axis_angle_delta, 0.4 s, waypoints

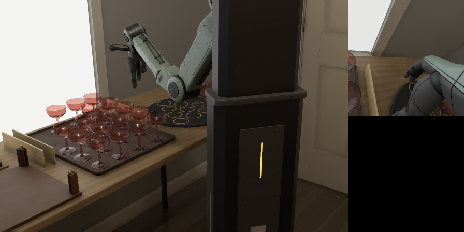R 689 236 961, 1 0 -100, 98 -20 1, 95, tips 19 -1 149, 31 113 150, 9 113 150, -14 48 80. Camera -1223 453 1509, 92 -19 -35, -21 -98 -3

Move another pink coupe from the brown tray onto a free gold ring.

position: -2.9 14.2 -0.9; rotation: -0.02 0.01 1.00 11.5; thumb: 0.0 0.0 0.0; index: 0.0 0.0 0.0; middle: 0.0 0.0 0.0; ring: 0.0 0.0 -0.1
